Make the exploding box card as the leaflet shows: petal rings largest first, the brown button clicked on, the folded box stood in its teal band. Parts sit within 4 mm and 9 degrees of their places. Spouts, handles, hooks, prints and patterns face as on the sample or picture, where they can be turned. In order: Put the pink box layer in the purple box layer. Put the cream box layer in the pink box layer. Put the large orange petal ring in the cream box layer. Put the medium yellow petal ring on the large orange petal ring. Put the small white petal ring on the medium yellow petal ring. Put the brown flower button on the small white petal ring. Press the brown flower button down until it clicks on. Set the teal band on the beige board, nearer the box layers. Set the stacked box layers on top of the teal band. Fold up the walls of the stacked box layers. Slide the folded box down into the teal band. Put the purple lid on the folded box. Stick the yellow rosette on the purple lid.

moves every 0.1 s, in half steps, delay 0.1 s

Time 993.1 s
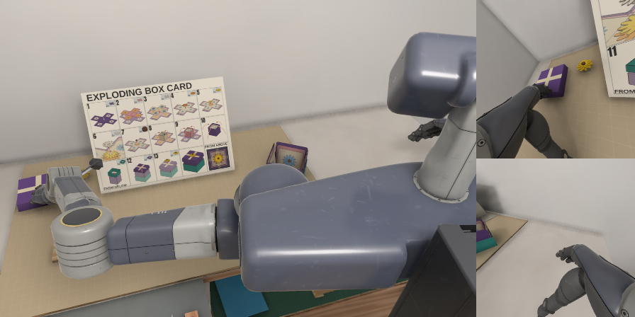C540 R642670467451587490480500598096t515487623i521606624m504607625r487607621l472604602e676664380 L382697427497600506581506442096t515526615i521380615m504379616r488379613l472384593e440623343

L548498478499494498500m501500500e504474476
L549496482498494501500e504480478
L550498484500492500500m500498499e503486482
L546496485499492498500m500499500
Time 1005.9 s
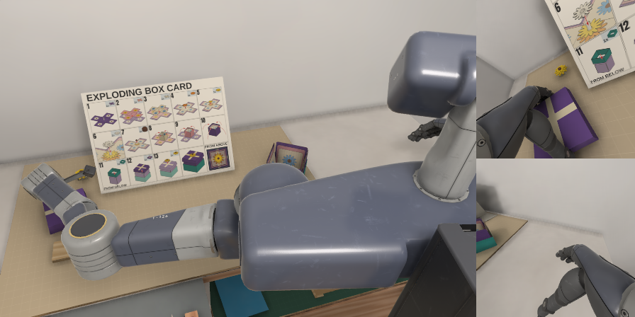C540 R642670467451587490480500598096t515487623i521606624m504607625r487607621l472604602e676664380 L383699431504600503550501413096t516518620i521391622m504391624r488393620l472398604e441632348

Lt499495501r500499500
Li500505502m500503500r500501500l500501501
hold
hold
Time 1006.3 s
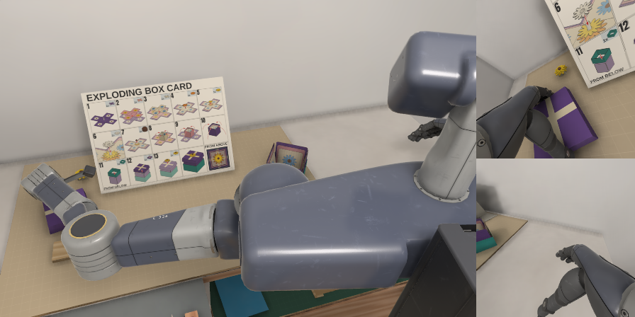C540 R642670467451587490480500598096t515487623i521606624m504607625r487607621l472604602e676664380 L383699431504600503550501413096t516517620i521390622m504391624r488391620l472397603e441632348

L501484498
L503464495
L516446483
L535438470
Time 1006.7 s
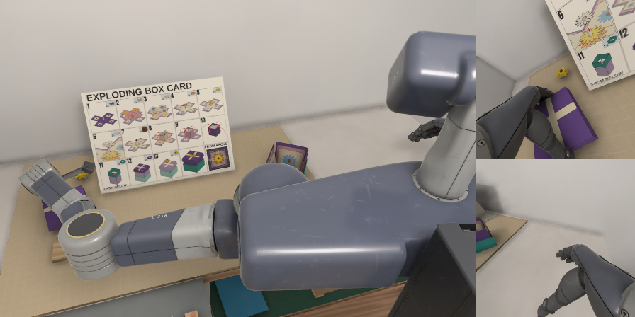C540 R642670468451587489480500598096t515487623i521606624m504607625r487607621l472604602e676664380 L383696431505600503550500413096t516517620i521390622m504392624r488392620l472398604e441630347

L559436465500502500500t498497501i500506502l500498499e505444434
L577440470499506498500e512438437
L592456489499510498500
L600470510499514498500i500504501l500501500
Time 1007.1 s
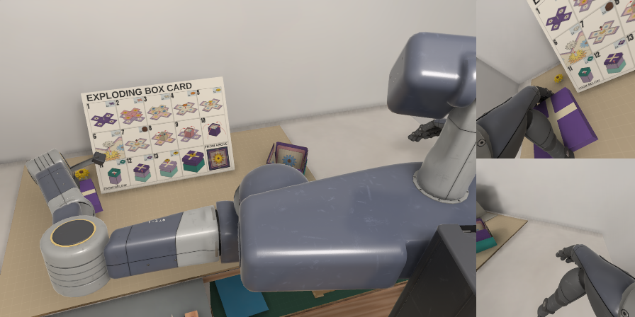C540 R642670467451587490480500598096t515487623i521606624m504607625r487607621l472604602e676664380 L397682424505600503548500412096t515517620i521391623m504392624r488392620l472397603e442618333

L603478526500516500500e506464490
L602484532500516500500e503464503
L605486533499516498500e501468512
L604488531499518498500e499476519
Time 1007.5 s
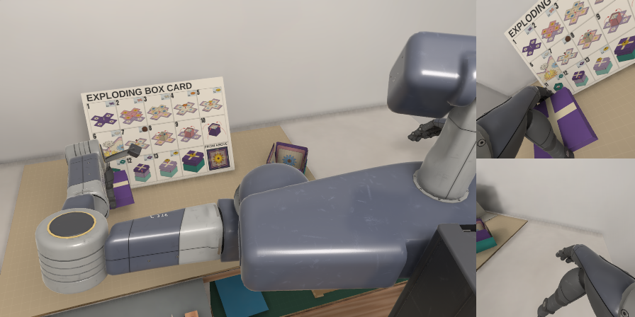C540 R642670468451587490480500598096t515487623i521606624m504607625r487607621l472604602e676663380 L419677430505600502537500407096t515517620i521392622m504392624r488392620l472398603e444610330

L602486532500518500500e499476525
L600486533500516500500e498476532
L601486534499516498500e497476536
L603486534501516498500t500497501e495492535
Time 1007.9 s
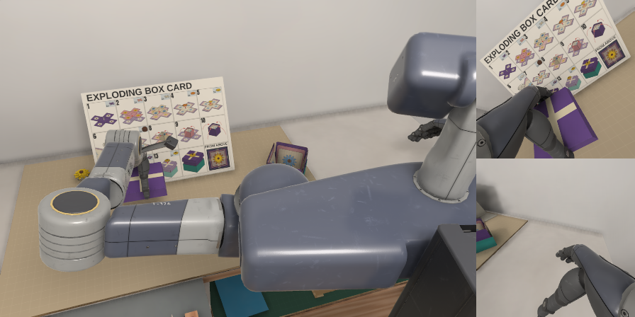C540 R642670467451587490480500598096t515487623i521606624m504607625r487607621l472604602e676664380 L439675436505600501527500404096t515517620i521392622m504392624r488392620l472398603e444604334

L602486532502516499500e492510539
L602486532500518500500e492506548
L600486533500518500500
L600488533500516500500e496510561
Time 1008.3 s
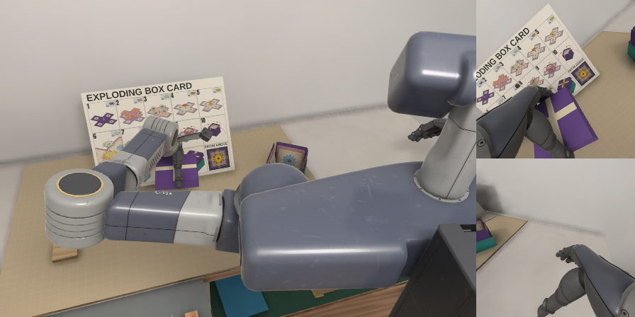C540 R642670467451587490480500598096t515487623i521606624m504607625r487607621l472604602e676663380 L464672445505600500512500401096t515518620i521392622m504392624r488392620l472398603e443603343

L602486532499516498500e497516565
L602486532501516498500e503504572
L600486533502516499500e509498578
L602486532500518500500e510518582
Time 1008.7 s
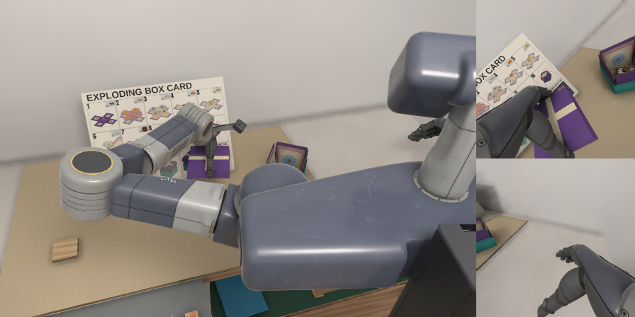C540 R642670468451587490480500598096t515487623i521606624m504607625r487607621l472604602e676664380 L486669452506600500500500400096t515518620i521392622m504392624r488392620l472398603e442604357

L602486532500518500500e515524585
L600488533500516500500e524516589
L600488533502516499500e528528588
L600486533502516499500
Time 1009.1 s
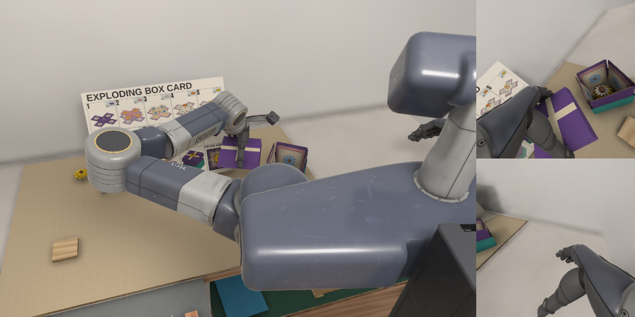C540 R642670468451587490480500598096t515487623i521606624m504607625r487607621l472604602e676664380 L509667460505600499487500401096t515518620i521392622m504392624r488392620l472398603e446607375

L600486531500516500500
L600486531500516500500
L595490530502516499500e556498574
L587496528502514499500e552498562
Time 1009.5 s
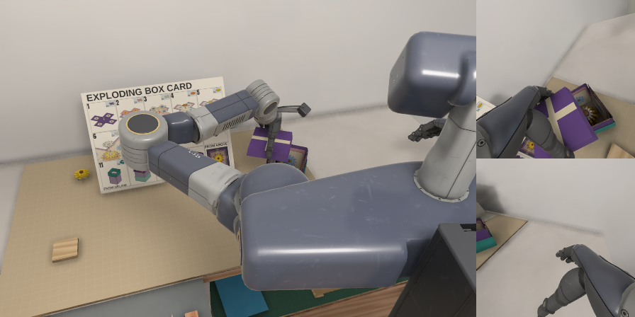C540 R642670468451587490480500598096t515487623i521606624m504607625r487607621l472604602e676664380 L528664466505600498477499403096t515518620i521392622m504392624r488392620l472398603e456610394

L561506518502510499500e542508547
L534516509502506499500e524512527
L511516503
L502510499
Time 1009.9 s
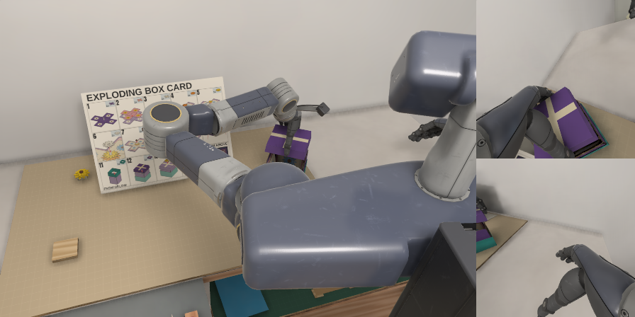C540 R643670468451587490480500598096t515487623i521606624m504607625r487607621l472604602e676664380 L543666471505600499469500405096t515518620i521392622m504392624r488392620l472398603e464611404

L497506497
hold
hold
L499498498
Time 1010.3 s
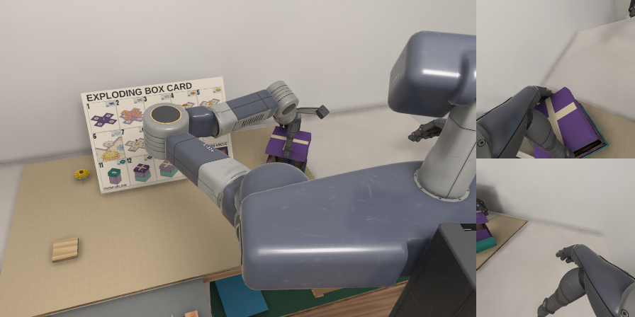C540 R642670467451587490480500598096t515487623i521606624m504607625r487607621l472604602e676664380 L543667471505600499469501405096t515518620i521392622m504392624r488392620l472398603e464612404

Li499503501
hold
hold
L499498498498500501500
